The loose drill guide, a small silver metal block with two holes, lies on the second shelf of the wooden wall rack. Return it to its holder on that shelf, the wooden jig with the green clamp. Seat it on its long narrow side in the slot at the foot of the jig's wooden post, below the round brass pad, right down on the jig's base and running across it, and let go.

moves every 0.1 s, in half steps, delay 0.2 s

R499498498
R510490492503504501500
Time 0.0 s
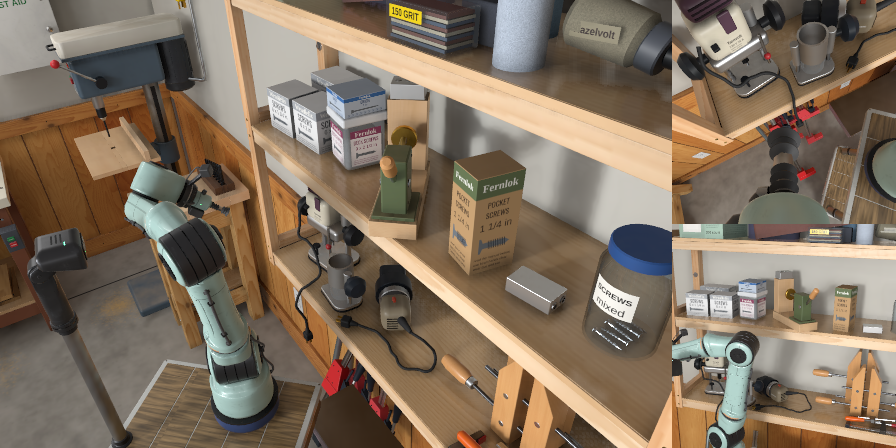C534 R420682538576562518525498403040e426643445

R524478484510508503500
R542462470517514506500
R556450456523520508500
R563444447525522509500
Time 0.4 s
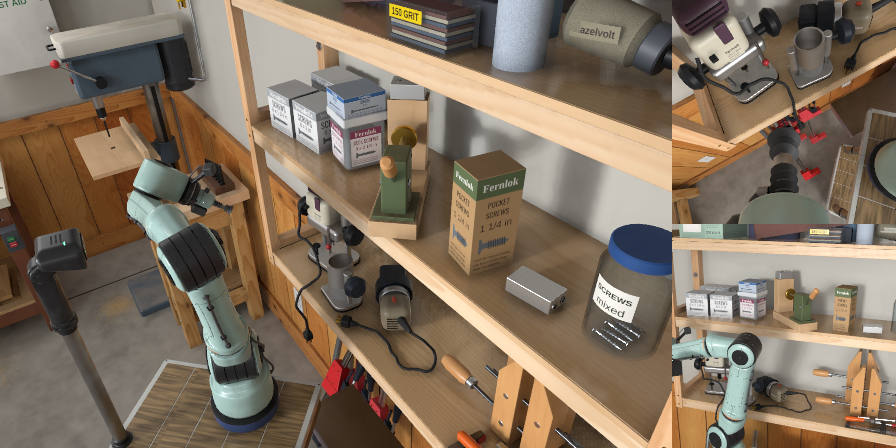C534 R425677534576563518519505402040e426645439

R564446444527524508500
R561450443527524508500
R559454442525524507500
R557456438525524507500
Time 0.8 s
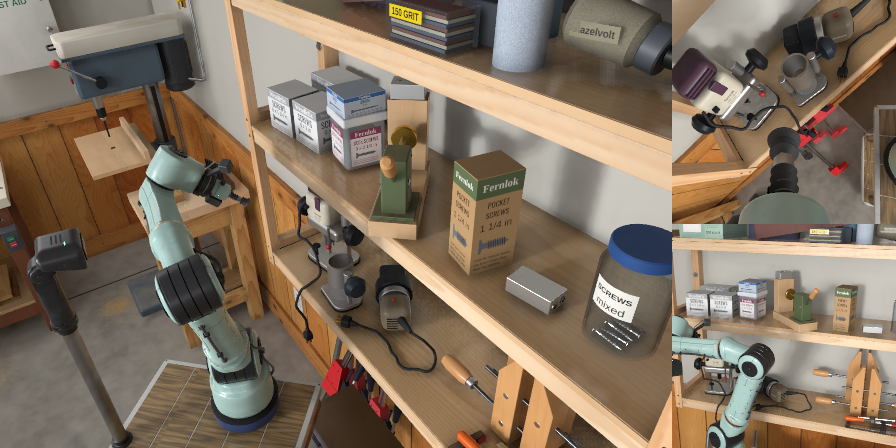C534 R439666522574565518500526403040e427652424

R556456436527524508500
R556458436527526508500
R556460436525526507500
R553462433525526507500
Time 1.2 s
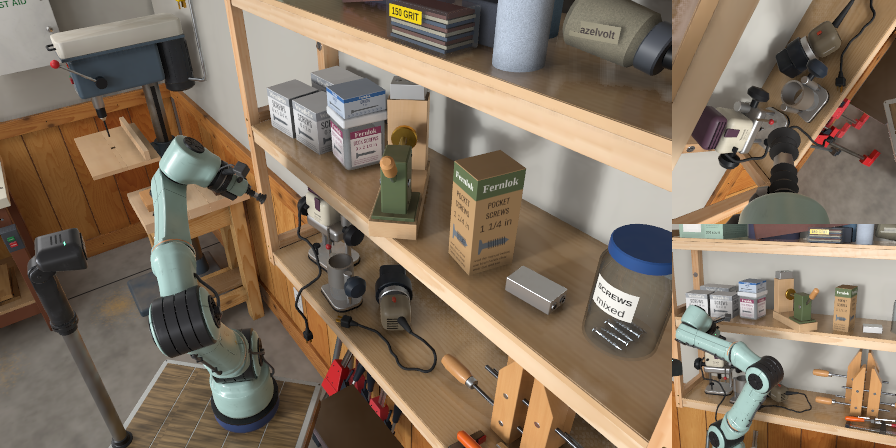C534 R451657510573566517483542411040e426657415

R552464432525526507500
R552464432525524507500
R553464433525524507500
R552466432525526507500e492518480
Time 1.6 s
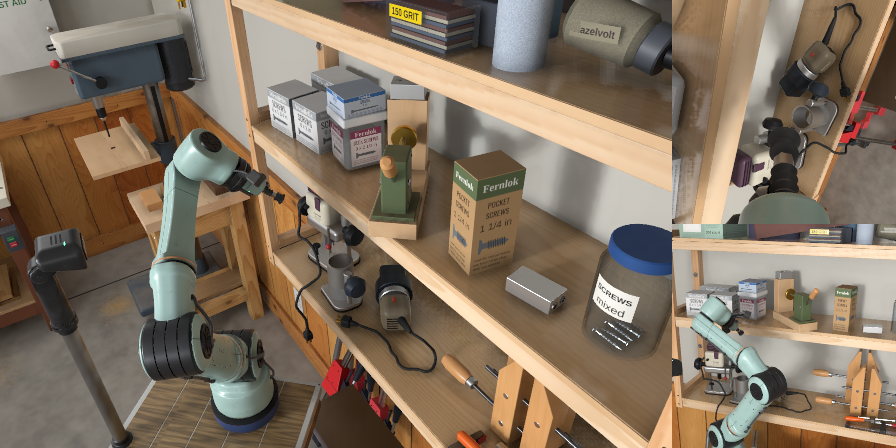C534 R464648494571568516461557428040e422665405

R550468430525526507500
R550468430525526507500
R549468429525526507500
R549468429525526507500
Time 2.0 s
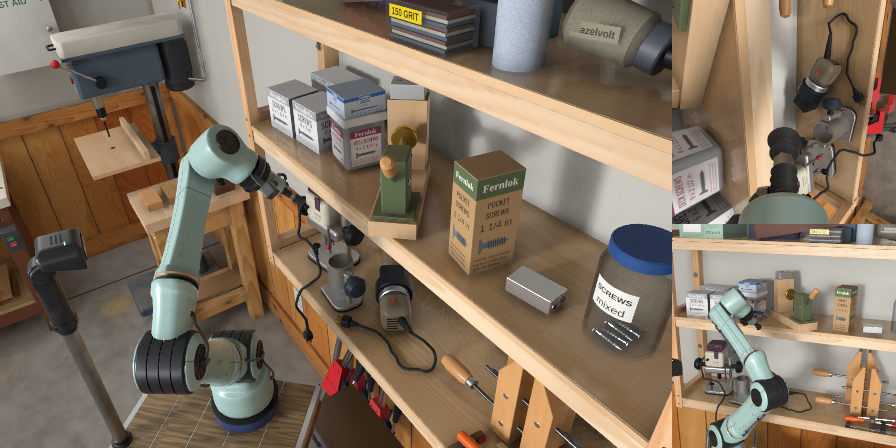C534 R476641478570570515445566449040e420668402

R549470429525526507500
R548472427525526507500
R548472427523528508500e503498501
R548470427523528508500
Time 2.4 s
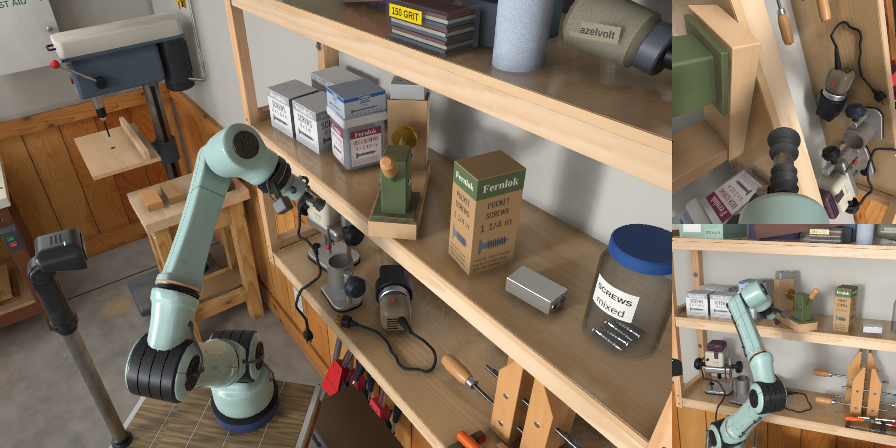C534 R487635462568571515433570475040e418669401

R548472427522526506500
R547472425522526506500
R547474425525528507500
R546474426525528507500
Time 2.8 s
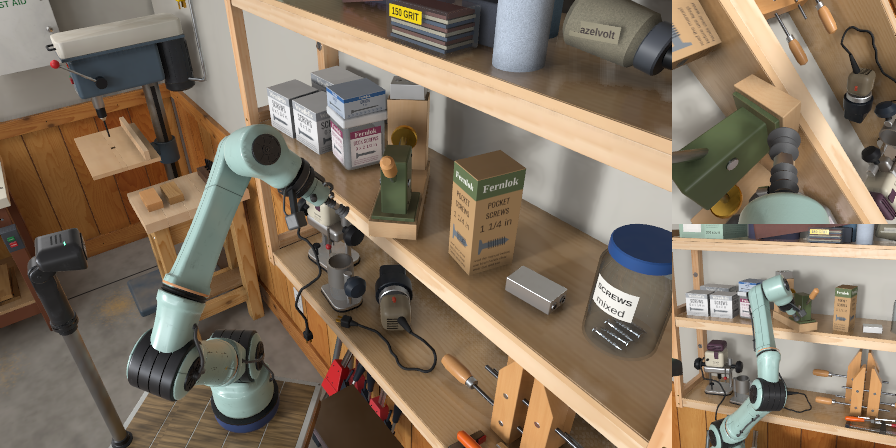C534 R499629446567573514426567501040e419667403

R546474426522528506500
R547474425522528506500e531484518
R546474426522528506500e539484521
R540478432519524505500
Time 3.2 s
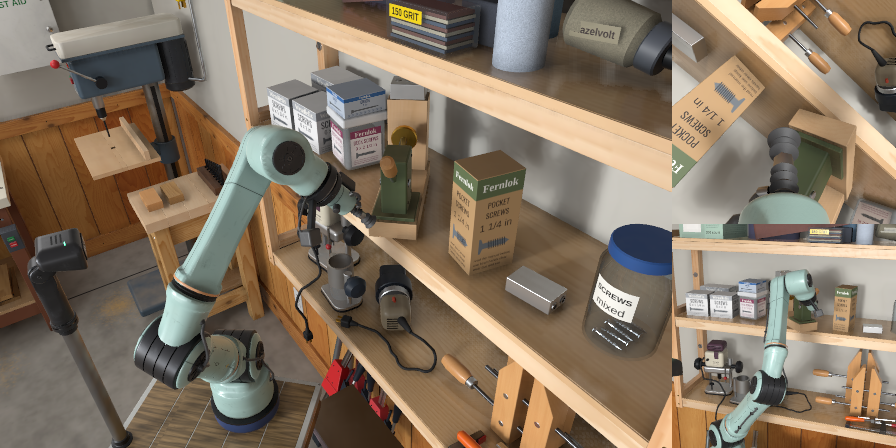C534 R509623429565574513426560529040e424664407

R529482449515520505500
R517490467510512503500
R506494487
R499498496500502500500
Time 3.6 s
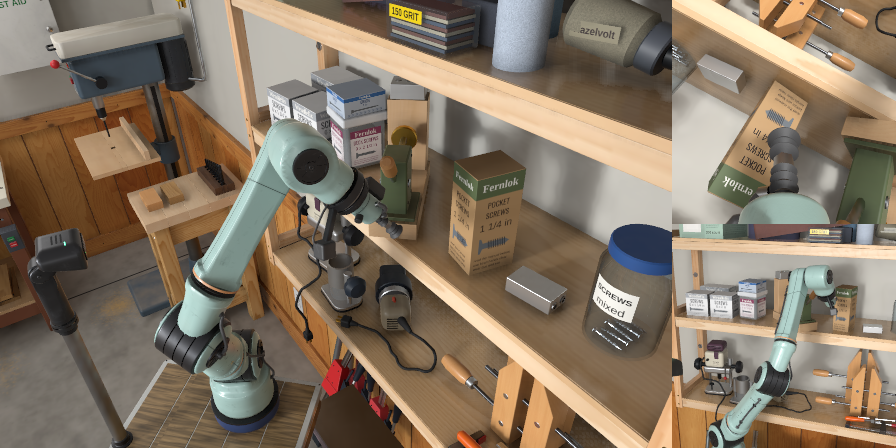C534 R517620418564575513429552547040e431661411

hold
hold
hold
R497498499
R495496498
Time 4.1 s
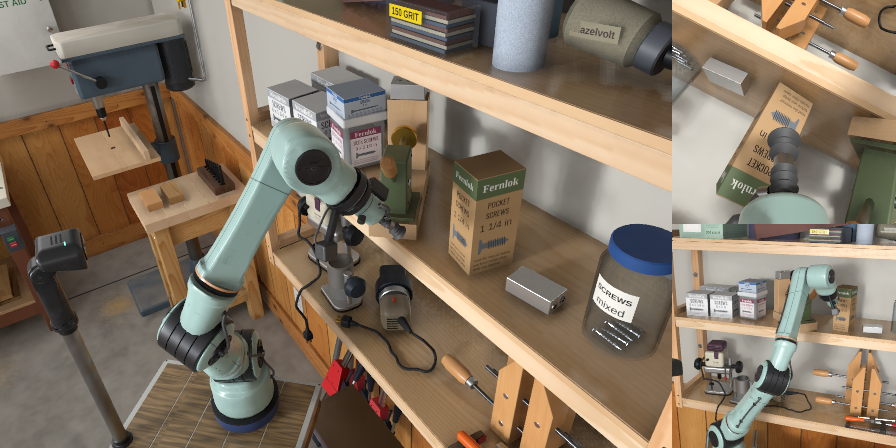C534 R517620417564576513429552548040e431660411

hold
R497498499
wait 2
R514506488501504497500
R536514477505508496500
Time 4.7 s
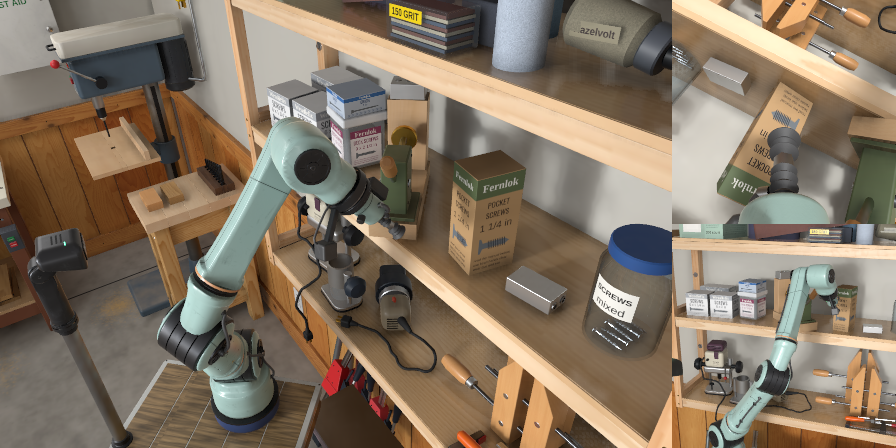C534 R517619417564575513429552547040e431660411

R559524465509510494500
R579530460510514494500
R585532459510516492500e547518488
R587532465510516492500e549520489
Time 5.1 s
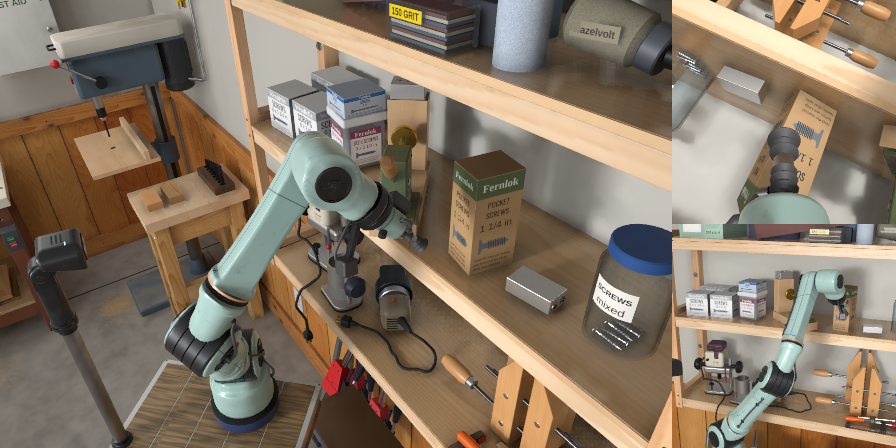C534 R530624410568572511435552556040e436663409

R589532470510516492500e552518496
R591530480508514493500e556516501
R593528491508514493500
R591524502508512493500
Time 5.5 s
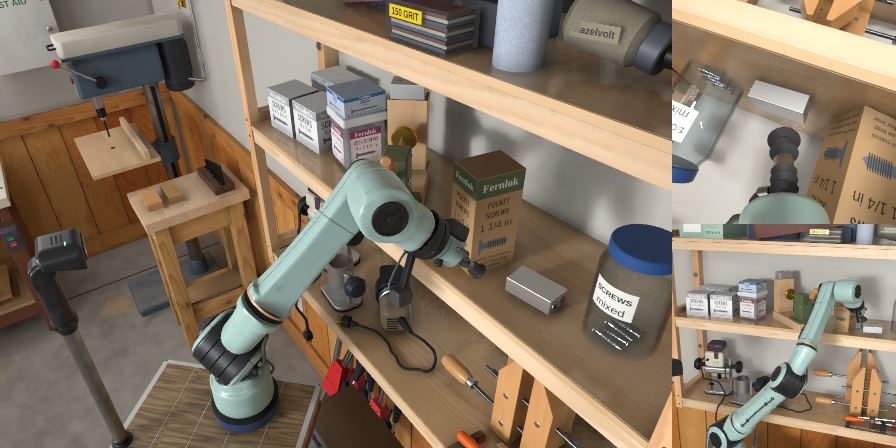C534 R550632404573568508445551566040e448667408

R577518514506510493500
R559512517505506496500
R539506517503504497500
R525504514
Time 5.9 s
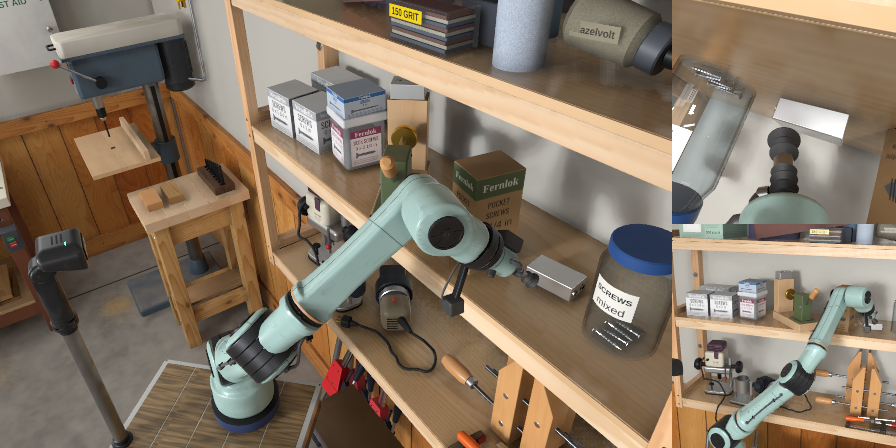C534 R568637406576565506452549573040e460669411

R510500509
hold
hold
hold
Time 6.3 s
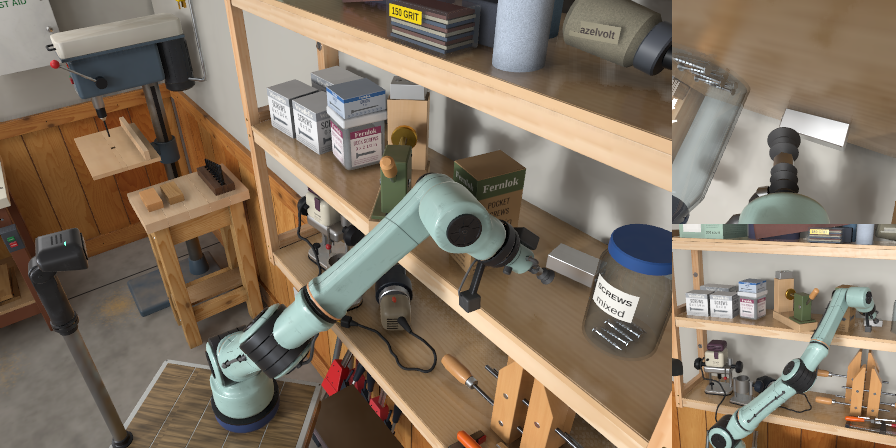C534 R572638408576564506453549573040e463669413

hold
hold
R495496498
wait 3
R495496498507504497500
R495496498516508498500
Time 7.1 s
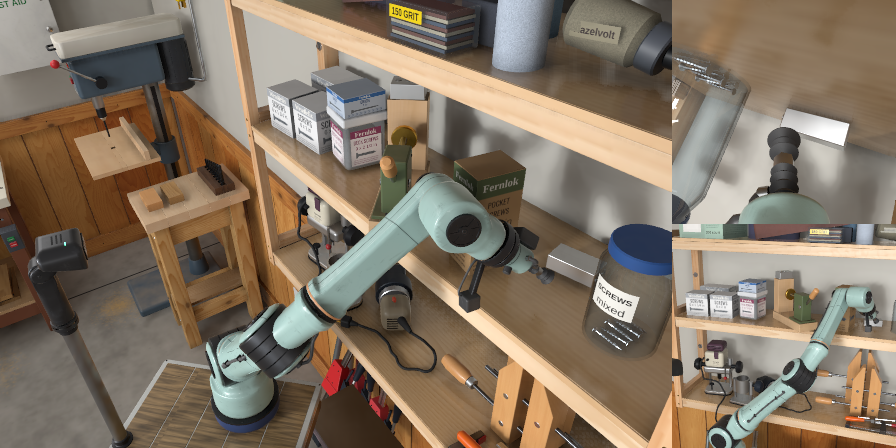C534 R572637408576564506453549573040e463669413

R496494495523510499500
R497492497529512497500
R497492497533514497500
R497494497534514499500
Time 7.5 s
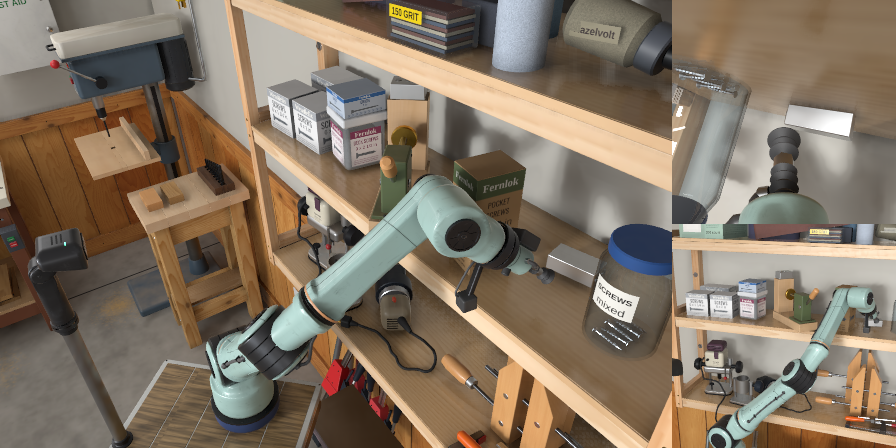C534 R572637407578561510460537584040e462669412

R497494497532512500500
R496492495532512500500
R497492497535512501500
R499494496536512503500
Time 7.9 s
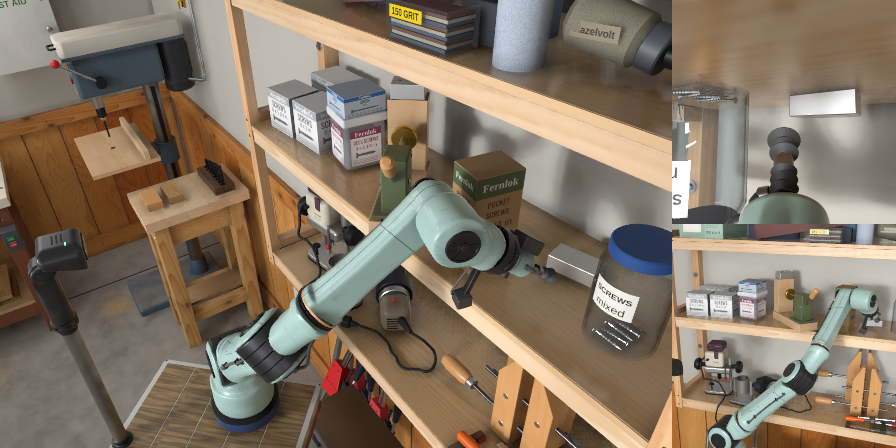C534 R572635407580558518469514594040e462670411

R499494498534510504500
R497494499534510504500e507508495
R497494499534510504500e507508495
R499494498533510506500e506506500
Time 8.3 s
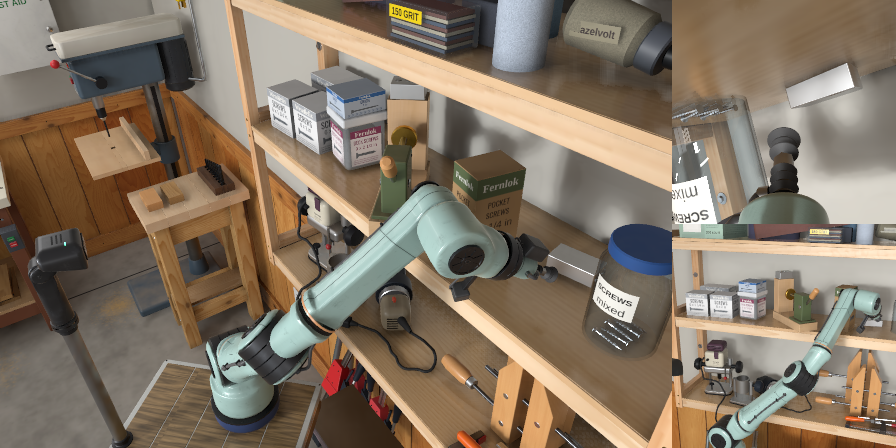C534 R572635406580554526478487597040e463671410

R500494500533510506500
R500494500535510505500
R497494499535508507500
R498494501533508508500
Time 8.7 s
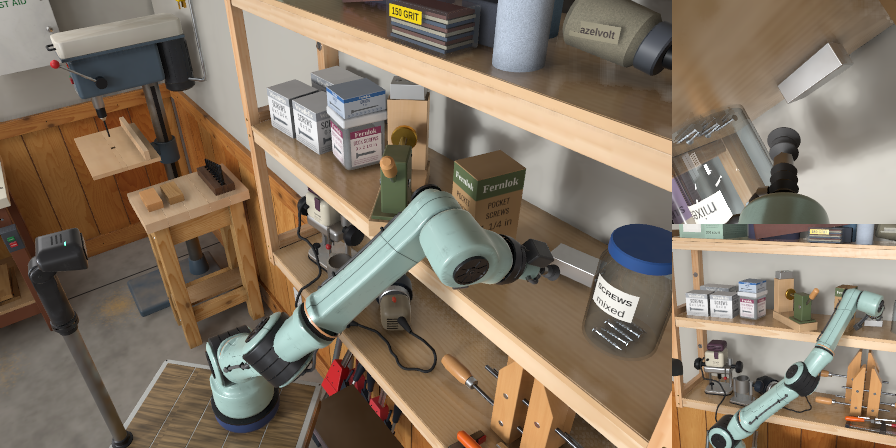C534 R573634406580550533487461591040e464672410

R501494502532508509500
R501496502532508511500
R501496502534508510500
R501494502534508510500
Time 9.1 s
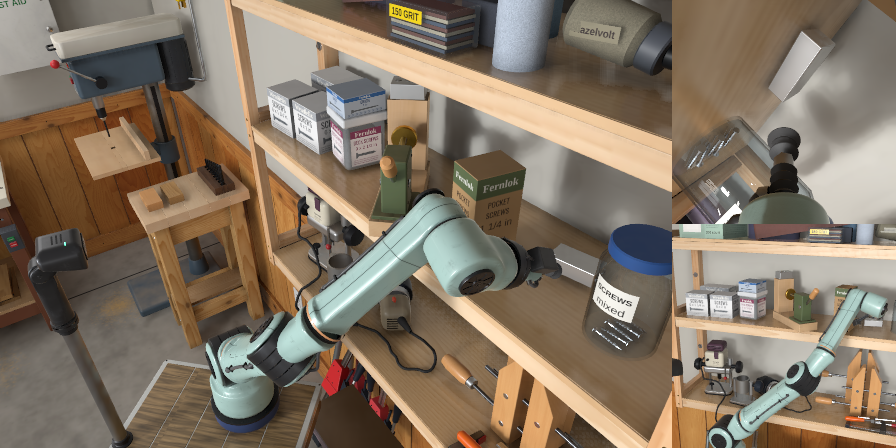C534 R574633407579546540496439579040e467672411

R503494503533506513500
R504496505531506513500
R504498505531506513500
R502498506531506513500
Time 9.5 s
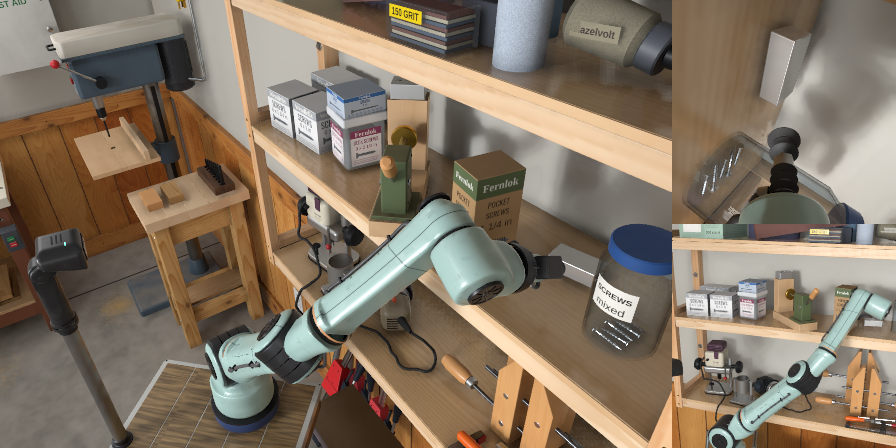C534 R576633408577542547506421560040e470673413

R505498507532506515500
R505496507532506515500
R508498510532506515500
R508500510530506516500
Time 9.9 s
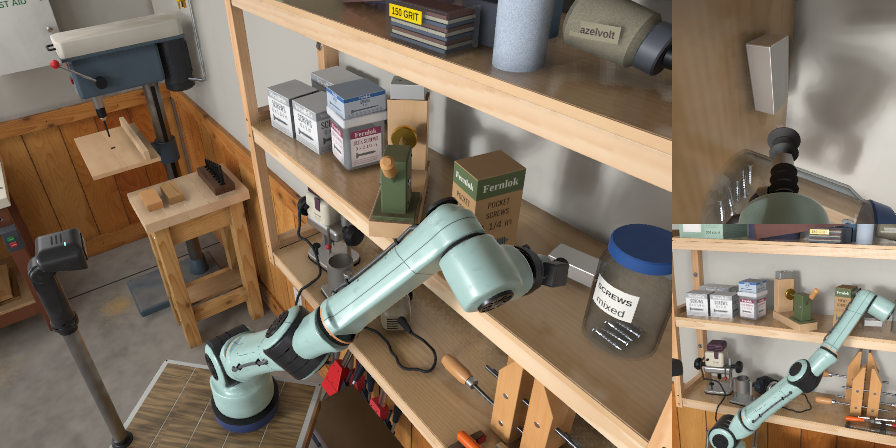C534 R577633409575538554518410539040e474673416

R508500510531506518500
R509500511531506518500
R510500515531506518500
R513502516529504519500
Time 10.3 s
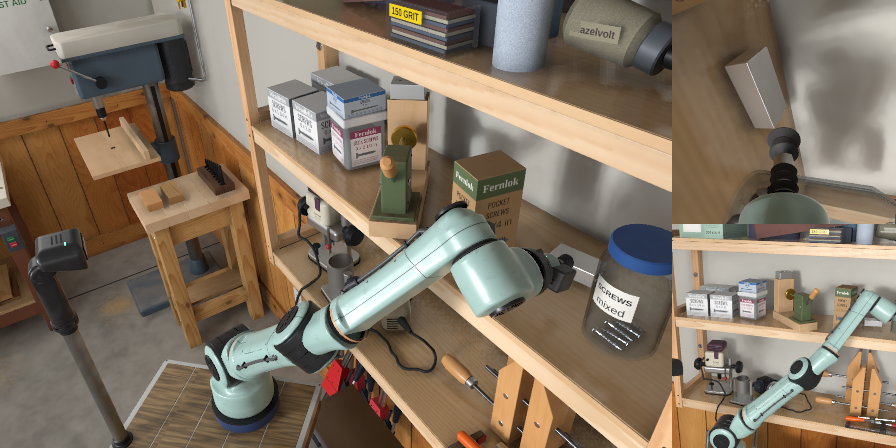C534 R580633412573535559532407515040e477673419

R516504519529504519500
R520504524529506519500
R521506526529508519500
R525508529527506519500
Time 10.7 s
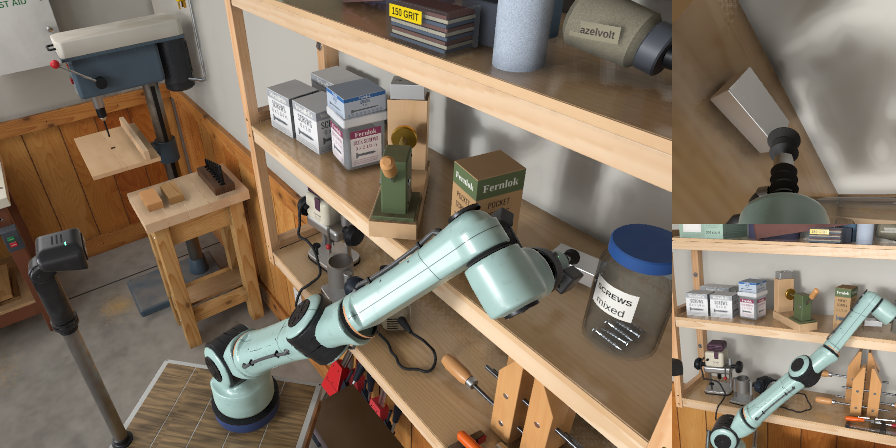C534 R584634416571531564546411492040e482674424

R521508526522506517500
R519508527517506510500
R512506514511504506500
R507504512506502504500
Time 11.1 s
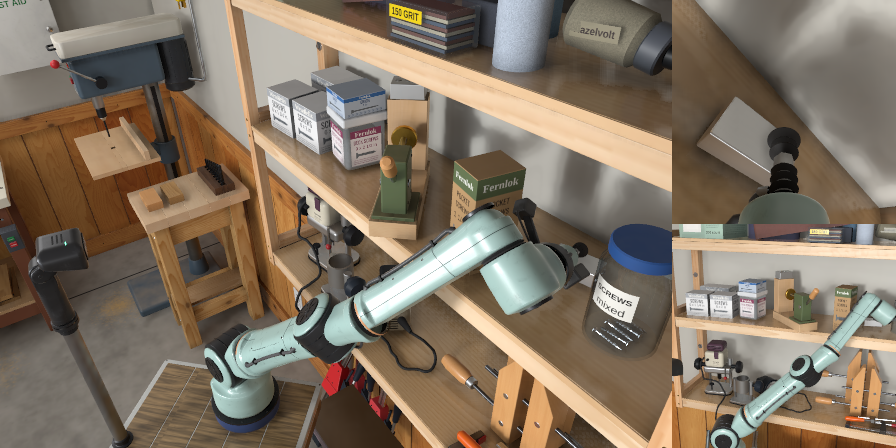C534 R590636422570528565555420475040e484676423

R503508507
R497516499
R496518500500500500500
R496514500
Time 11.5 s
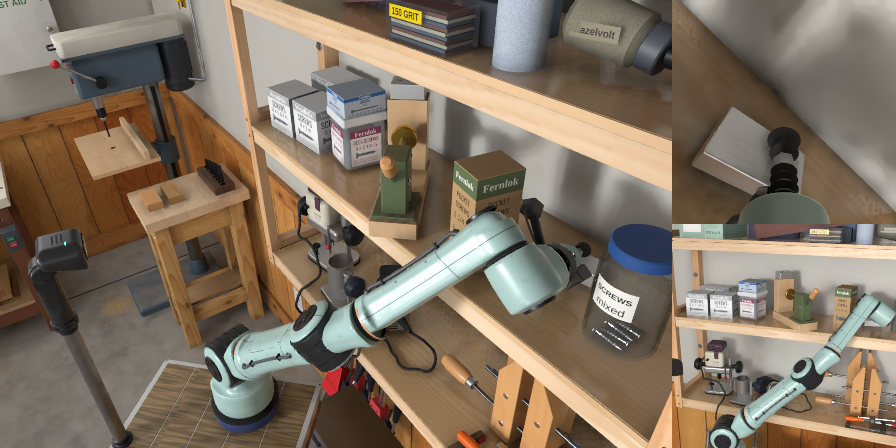C534 R592638424570528565556422472040e483676421

R495506498
R492504497
R486504493499502503500
R476504488497502503500
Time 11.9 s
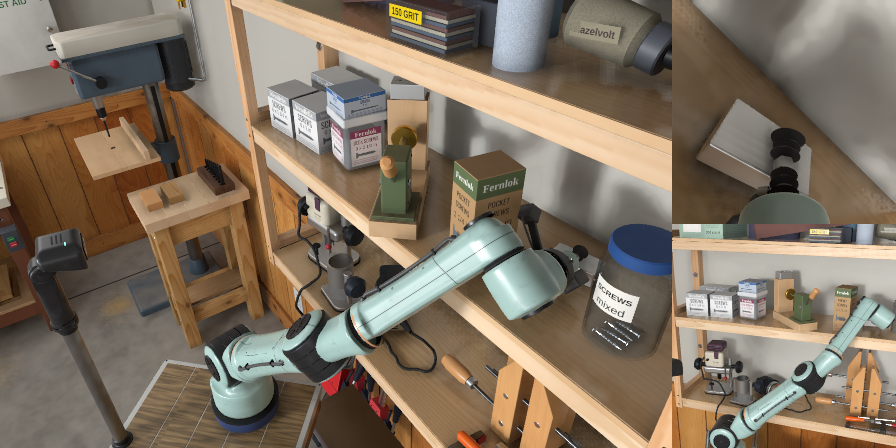C534 R591640424571528565556422472040e480677416

R465504482496502506500
R456506477494504507500
R445506470492506507500
R435506466491508510500
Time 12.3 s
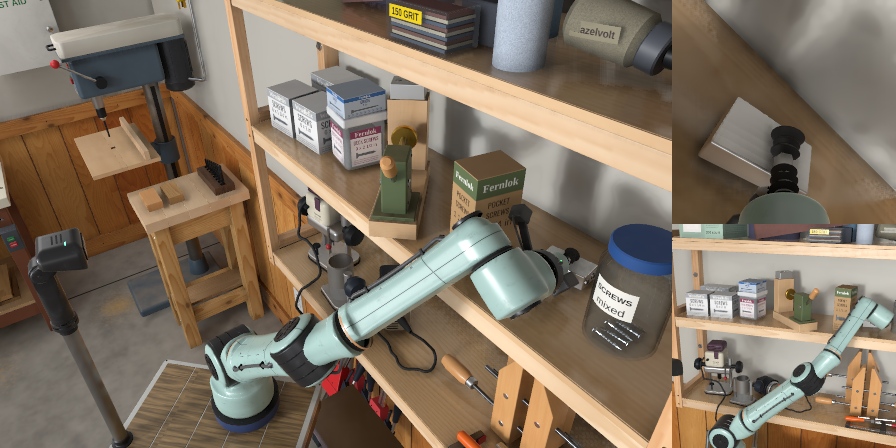C534 R585640421571532563558423473040e473676412

R433506467492508512500
R432506469490508513500
R430506472489510515500e436482485
R430506472489512515500e436480491
